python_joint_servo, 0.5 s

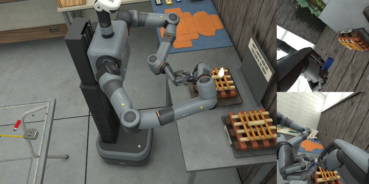R joints 52 72 -41 87 -36 74 131, 514 -149 1165, -25 46 -85, 30 87 39, 0, tips 16 38 124, 25 60 124, 6 45 64, -14 43 56. L joints 74 34 -91 122 -25 -71 -11, 493 -140 1131, 97 -1 24, -7 94 33, 6, tips 18 -32 123, 24 -54 125, 6 -54 124, -14 -43 56. Torso joints 662. Base. Camera 430 -1026 2100, -16 61 -77, 99 14 -9
right.servo_j([0.901, 1.264, -0.716, 1.523, -0.631, 1.295, 2.280])
right.gripper.move(0.000)
right.move_thumb(0.016, 0.038, 0.124)
right.move_index(0.025, 0.060, 0.124)
right.move_middle(0.006, 0.045, 0.064)
right.move_ring(-0.014, 0.043, 0.056)
left.servo_j([1.290, 0.585, -1.580, 2.133, -0.430, -1.237, -0.189])
left.gripper.move(0.006)
left.move_thumb(0.018, -0.032, 0.123)
left.move_index(0.024, -0.054, 0.125)
left.move_middle(0.006, -0.054, 0.124)
left.move_ring(-0.014, -0.043, 0.056)
torso.move(0.662)
base.move(0.000, 0.000, 0.000)

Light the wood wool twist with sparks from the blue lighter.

right.servo_j([1.008, 1.266, -0.778, 1.513, -0.747, 1.342, 2.325])
right.move_thumb(0.018, 0.047, 0.121)
right.move_index(0.024, 0.051, 0.121)
right.move_ring(-0.013, 0.043, 0.056)
left.servo_j([1.292, 0.584, -1.578, 2.132, -0.428, -1.236, -0.191])
left.gripper.move(0.000)
left.move_thumb(0.022, -0.064, 0.109)
left.move_index(0.022, -0.035, 0.116)
left.move_middle(0.006, -0.042, 0.117)
left.move_ring(-0.013, -0.042, 0.056)
